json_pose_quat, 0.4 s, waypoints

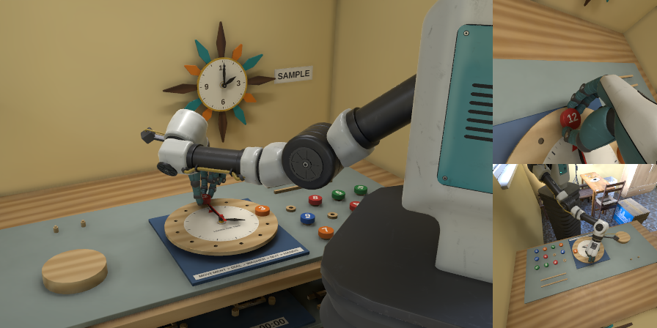R 599 -337 64, -1 0 -100, 17 -98 0, 27, tips 15 26 124, 23 68 125, 6 69 124, -10 43 56, -22 42 51. Base. Camera -30 601 590, 45 -82 -37, -88 -48 0
{"arm": {"position": [0.599, -0.337, 0.064], "rotation": [0.001, -0.996, -0.087, 0.003], "gripper": 0.027, "thumb": [0.015, 0.026, 0.124], "index": [0.023, 0.068, 0.125], "middle": [0.006, 0.069, 0.124], "ring": [-0.010, 0.043, 0.056], "little": [-0.022, 0.042, 0.051]}, "base": [0.000, 0.000, 0.000]}

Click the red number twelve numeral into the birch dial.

{"arm": {"position": [0.599, -0.336, 0.058], "gripper": 0.012, "thumb": [0.016, 0.036, 0.122], "index": [0.023, 0.062, 0.124], "middle": [0.006, 0.065, 0.124], "ring": [-0.011, 0.043, 0.056]}, "base": [0.000, 0.000, -0.001]}
